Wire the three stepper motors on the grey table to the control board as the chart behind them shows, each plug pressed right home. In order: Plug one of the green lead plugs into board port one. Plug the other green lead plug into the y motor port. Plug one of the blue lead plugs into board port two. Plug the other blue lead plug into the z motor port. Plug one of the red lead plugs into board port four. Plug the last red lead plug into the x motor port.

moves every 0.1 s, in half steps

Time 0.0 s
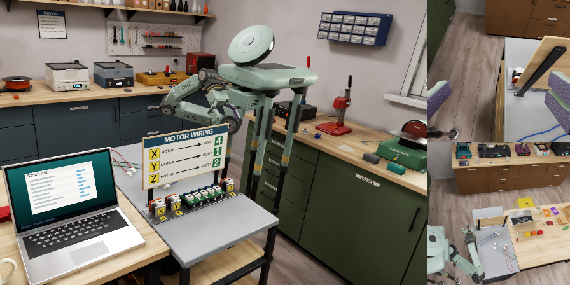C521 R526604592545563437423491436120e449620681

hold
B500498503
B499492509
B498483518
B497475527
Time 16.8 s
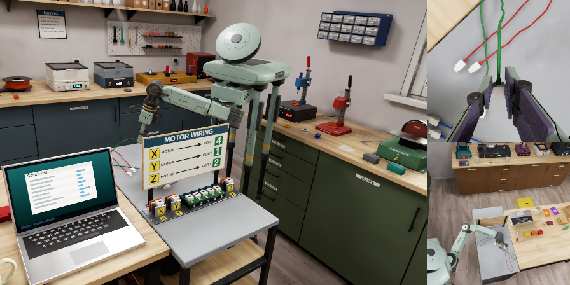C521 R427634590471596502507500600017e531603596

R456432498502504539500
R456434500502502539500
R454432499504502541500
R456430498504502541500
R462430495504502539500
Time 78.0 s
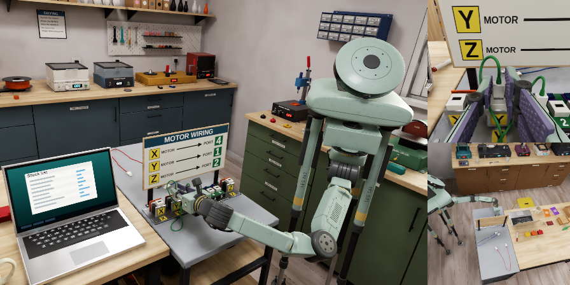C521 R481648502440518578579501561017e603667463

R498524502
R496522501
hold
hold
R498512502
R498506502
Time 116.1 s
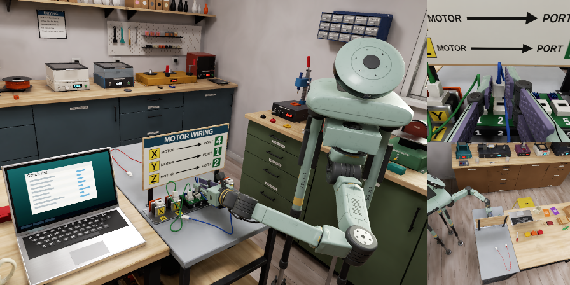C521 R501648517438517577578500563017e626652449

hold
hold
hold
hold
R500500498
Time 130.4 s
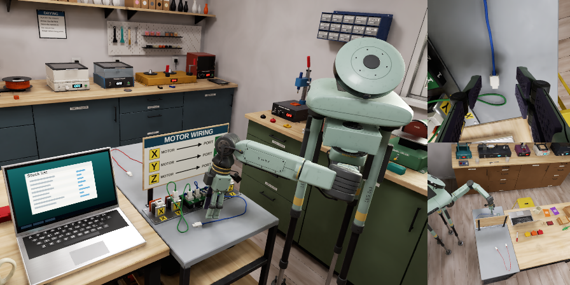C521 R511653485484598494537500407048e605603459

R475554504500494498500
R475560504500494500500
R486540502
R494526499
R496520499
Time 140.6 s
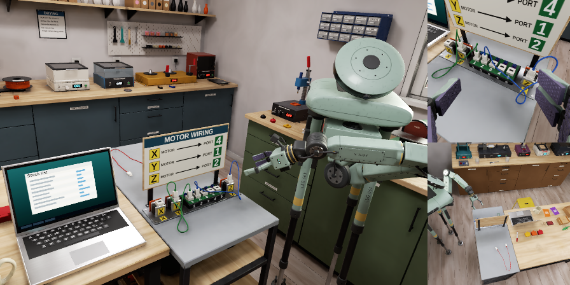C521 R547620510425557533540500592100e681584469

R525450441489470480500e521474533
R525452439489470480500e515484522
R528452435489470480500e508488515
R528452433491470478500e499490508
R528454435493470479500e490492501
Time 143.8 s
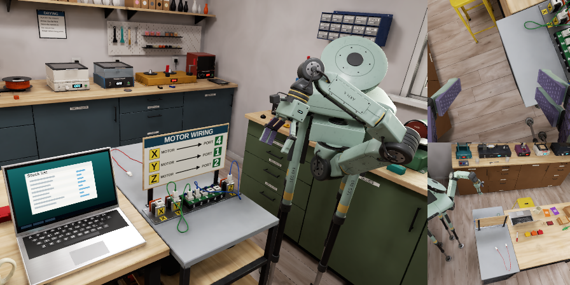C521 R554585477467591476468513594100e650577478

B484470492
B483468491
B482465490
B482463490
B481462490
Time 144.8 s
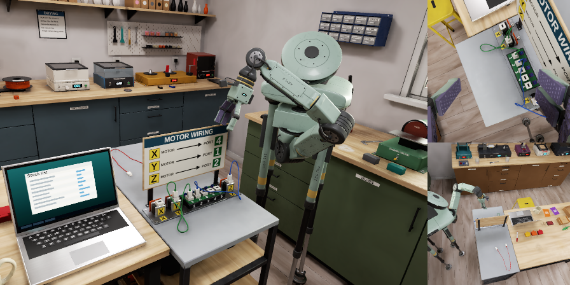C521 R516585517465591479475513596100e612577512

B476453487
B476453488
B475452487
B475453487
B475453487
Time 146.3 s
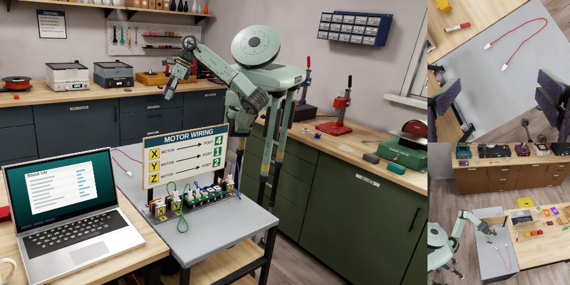C521 R455585597463591483488513598100e549577579

B481464491
B482467491
B484469491
B485471492
B486472493
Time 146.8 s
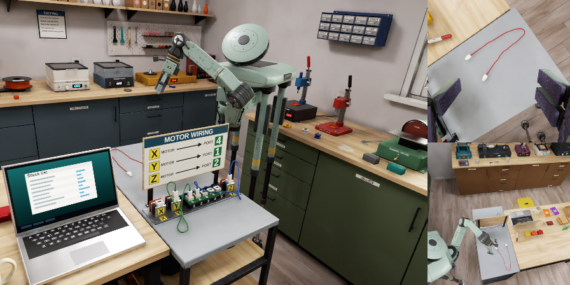C521 R442585618462591485491513599100e536577597

B487476493
B489479494
B491481495
B492483496
B493487496
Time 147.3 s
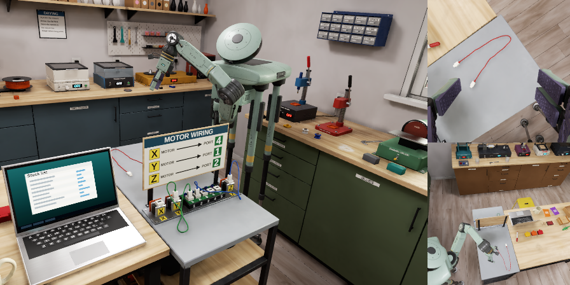C521 R434585631462591485493513599100e527577608

B494490497
B496493498
B498495499
hold
hold
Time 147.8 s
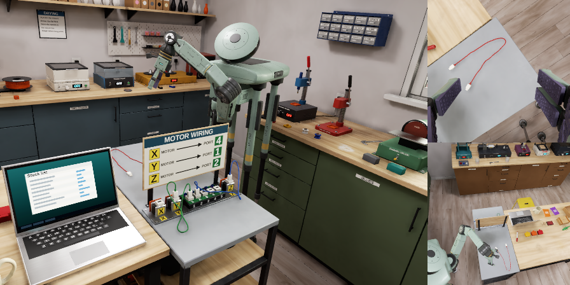C521 R432585636462591486494513599100e524577612

hold
hold
hold
R503532482497508495475e486540472
R507568465493514493500e491566454
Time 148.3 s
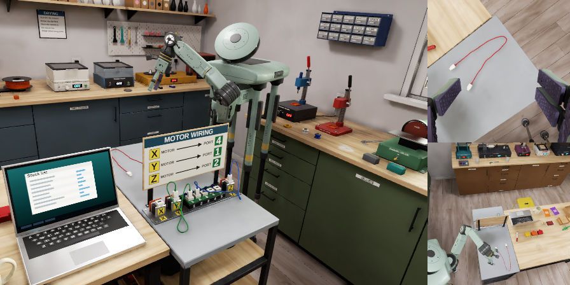C521 R432589634463592486498515599099e523579610

R507592451491520491500
R510596447490522488500e529552470
R512598447490522488500e534548477
R512598447489522490500
R510598447489522490500
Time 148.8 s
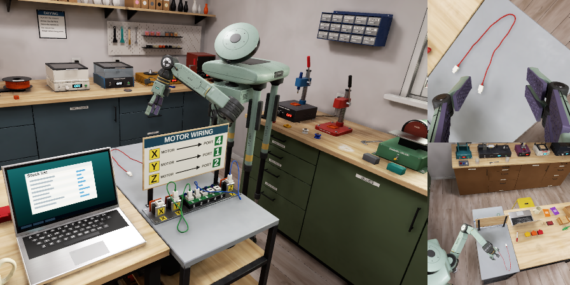C521 R435615620468593484519523595075e529595601

R512598447487520490500
R510600447487520490500
R512600445487522492500
R509594449489520494500
R509584455489518494500
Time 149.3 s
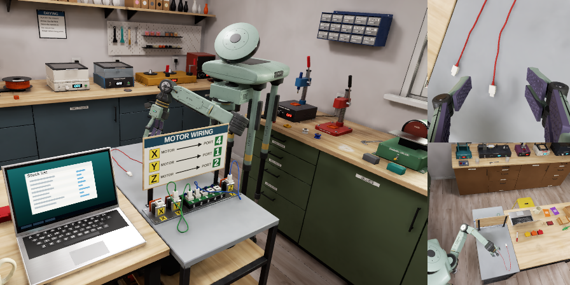C521 R437640606471593479538531587075e537610597

R507568463491514495500
R506550473493510495500
R504526486496506497500
hold
hold
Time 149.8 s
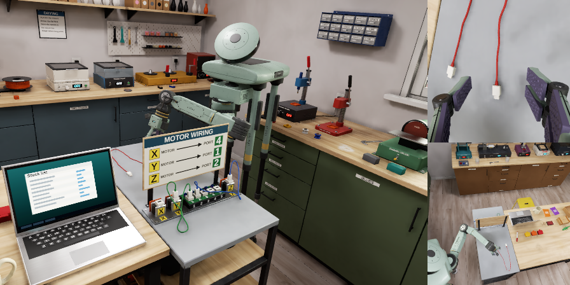C521 R438649601472593477545534583075e540616596

hold
hold
R499508490503498490460
R501518482507496479460e464496495
R499526478510494471460e450490495
R500528476513494469460e451470501
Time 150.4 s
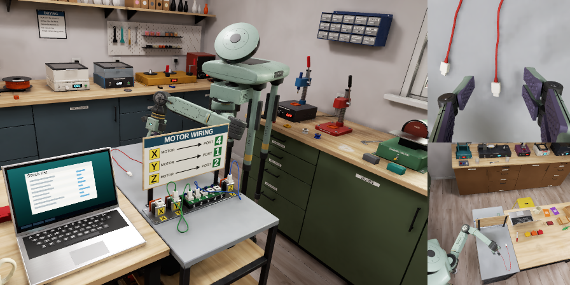C521 R438652598485597481546524585063e534615595

R500528474513496468466e453458505
R502526474511496467500e445464506
R501530476511498469500e445472506
R503534480510498475500e452476507
R504534486506500485500e477492503
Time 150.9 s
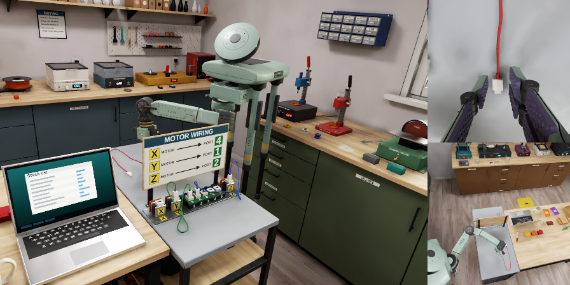C521 R438660592513599491547502588029e521607597

R505530493501500494500
R505524497
R502518498
R500510500
hold
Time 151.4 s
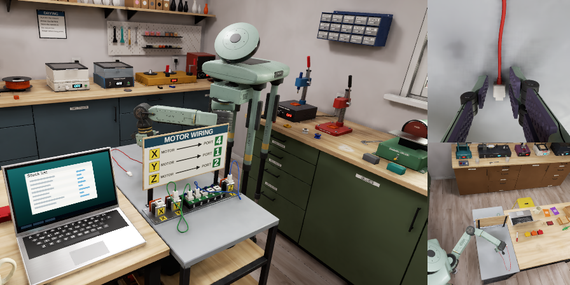C521 R439666591515598491547500588029e520608596

hold
R500502500500500500471
hold
hold
hold
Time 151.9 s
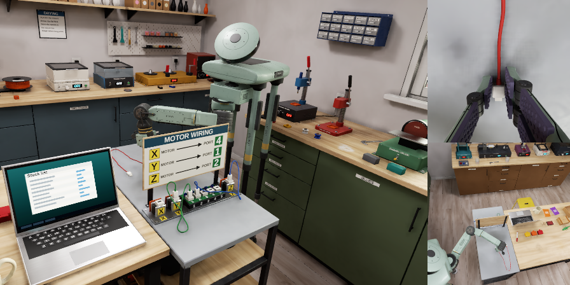C521 R439666591515598492547500588017e520608596

hold
hold
hold
hold
R494462501505500509500
R488424502509500520500
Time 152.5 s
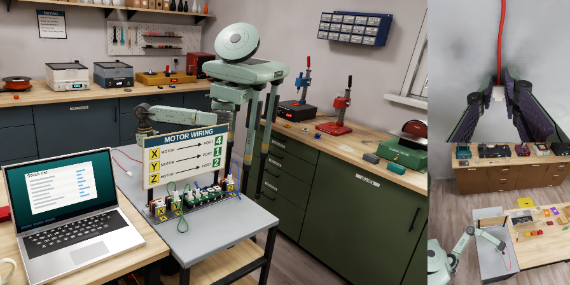C521 R438664591513599493547500588017e521608597

R486402502514500528500
R486404502518500531500
R484410500519502533500
R486418498519502535500
R488422496519502535500
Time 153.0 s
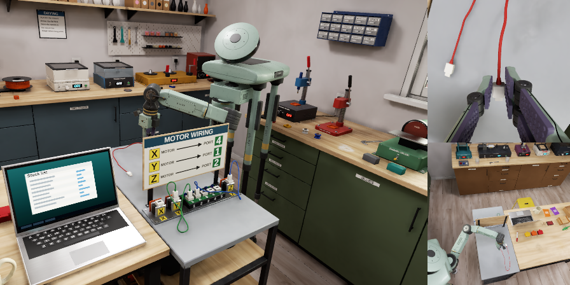C521 R435639591486599507548501588017e529606597

R488422496519500533500
R488422498519502533500
R486424498517502533500
R486422496519502535500
R488422496519500535500
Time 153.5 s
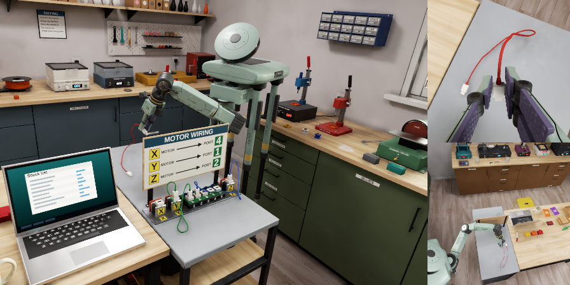C521 R431619590458587524549500587017e534609597

R488422496519500535500
R490420499519502533500
R495412505519502533500
R504402513517500533500
R517396521516500529500
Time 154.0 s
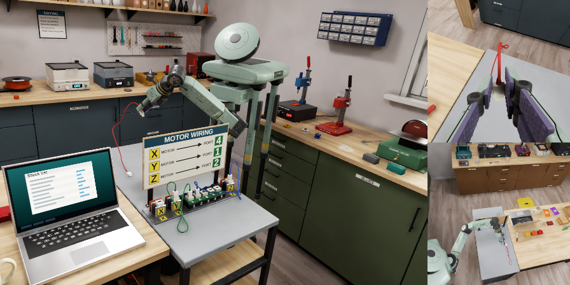C521 R430596591434566537549500587017e535612596

R528392528514502526500
R532392531513502524500
R534392533513502522500
R534396533513502520500
R535400535513500520500
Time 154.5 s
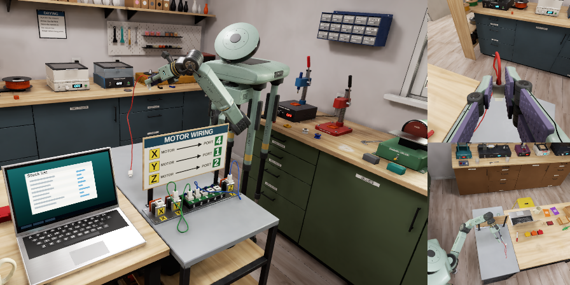C521 R438567599423546545550500586017e538608597

R541404538511500520500
R545408541511502520500
R548416545510502518500
R552422548508502515500
R559430555508500513500
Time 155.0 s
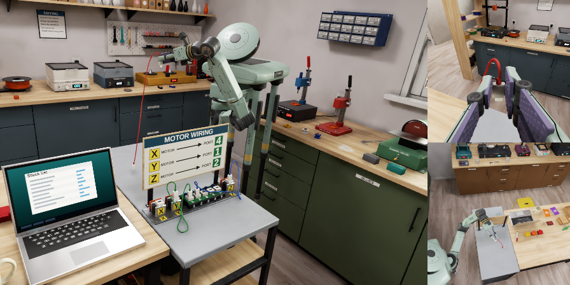C521 R450544610417529548550500586017e544604600

R562438558508500513500
R568448560506502511500
R570456563505502509500
R571464567503502507500
R571472567
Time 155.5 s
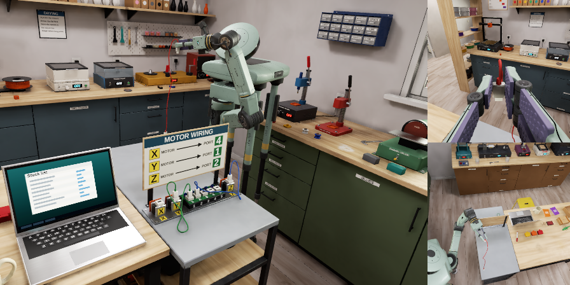C521 R468531626415519549550501586017e554603603

R570480563502502502500
R563488556
R557492551
R552494546
R545496539
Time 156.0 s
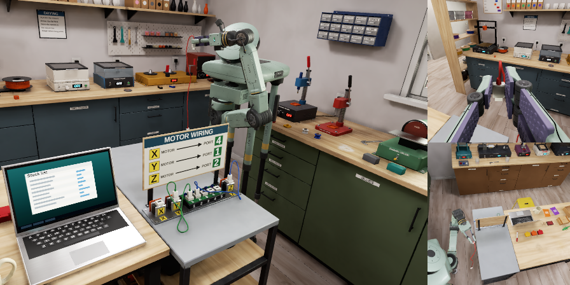C521 R485528640415518550551501586017e564603608

R538498534
R530498527
R521498521
R512500512
hold
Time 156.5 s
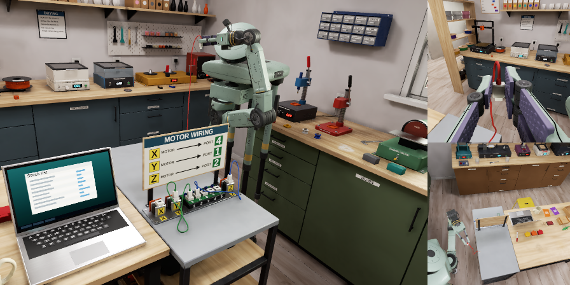C521 R492527647415518550551501586017e568603610

hold
hold
hold
hold
B501502501
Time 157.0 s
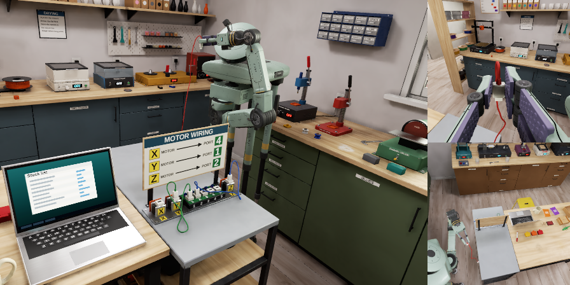C521 R492527647415518550551500586017e568603610

B503505501
B504508502
B506511503
B508514504
B509517505
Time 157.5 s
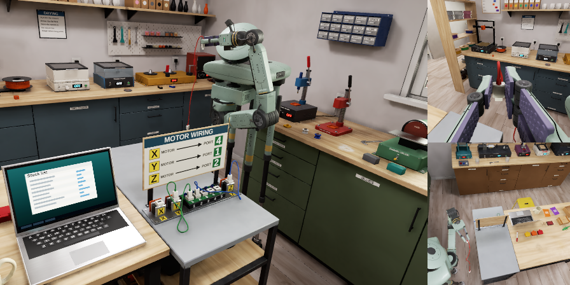C521 R495527642415518549550501586017e571603606

B511520506
R500500498502500502500 B512523507
R500498500 B514526508
B515528508
B517531509
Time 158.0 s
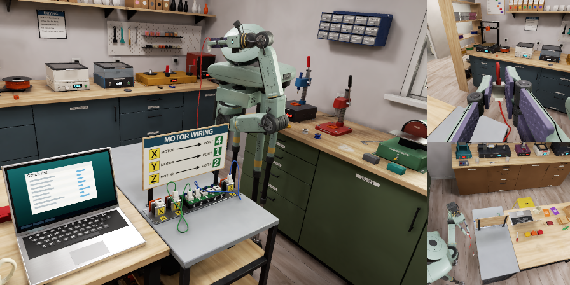C521 R503527628414517547548500588017e581603593

B517533509
B519536511
B520537511
B521539511
B522541512
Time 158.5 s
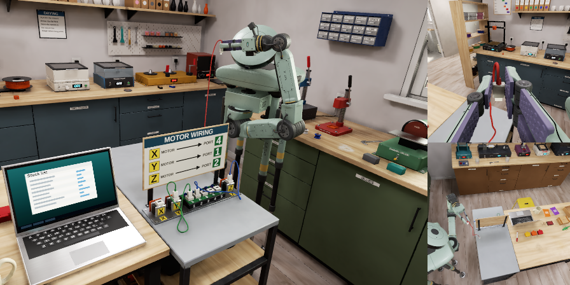C521 R517527607412517544545500589017e596603576

B523543513
B523545513
B523545513
B524546513
B525546514
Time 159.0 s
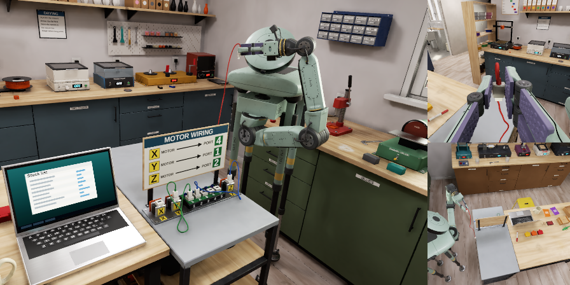C521 R535527582410517540541500591017e615604555

B526548514
B526548514
B525549514
B525548514
R500500502 B525547514
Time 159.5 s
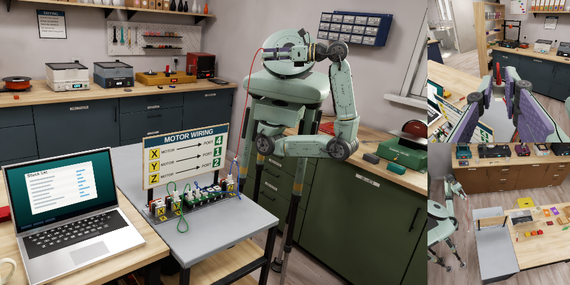C521 R556527556408517535536500593017e638604533

B525547514
B524546513
B524545513
B524545513
B523543513
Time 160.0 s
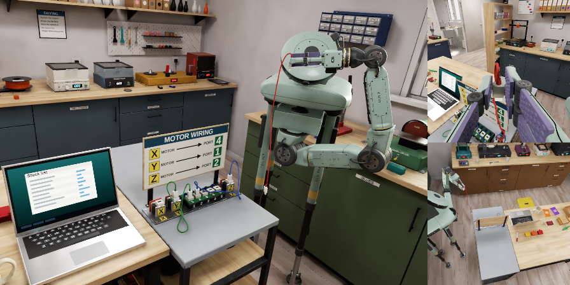C521 R577527532406517531531500595017e660604513

B521541512
B520538511
B520537511
B519536510
B517533509
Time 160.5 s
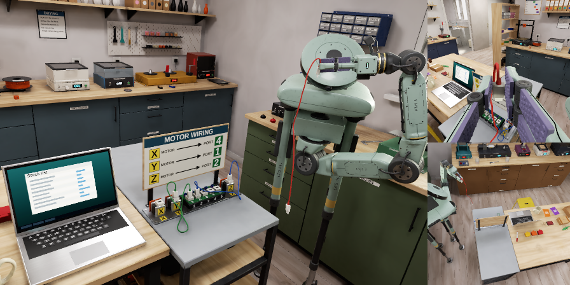C521 R596527513405517527527500596017e679604497

B516530509
B515528509
B514525508
B513523506
B511520505
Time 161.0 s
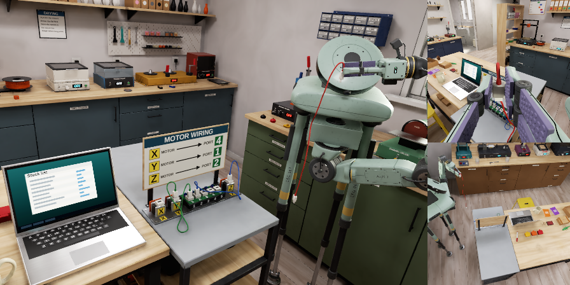C521 R610527500404517524525500597017e693604487

B509517505
B507514505
B506511503
B504507502
B502504501
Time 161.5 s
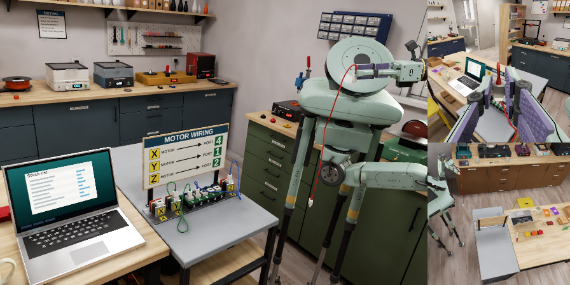C521 R617527494404517523523500597017e700604482

hold
hold
hold
hold
hold
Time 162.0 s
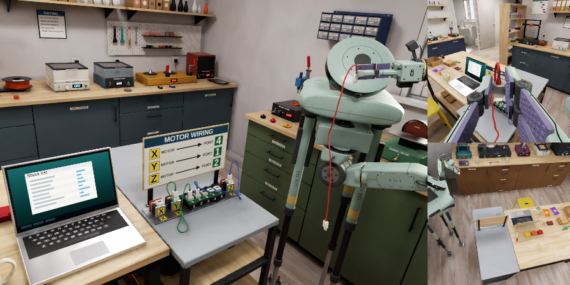C521 R617527494404517523523500597017e701604482

hold
hold
hold
hold
hold
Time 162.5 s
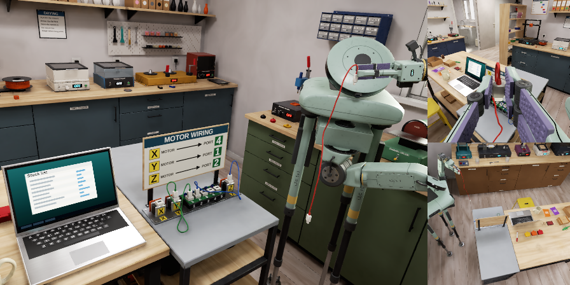C521 R617527494404517523523500597017e701604482

hold
hold
hold
hold
hold
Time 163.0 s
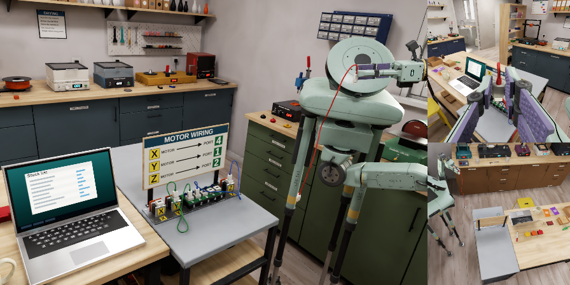C521 R617527494404517523523500597017e701604482

hold
hold
hold
hold
hold
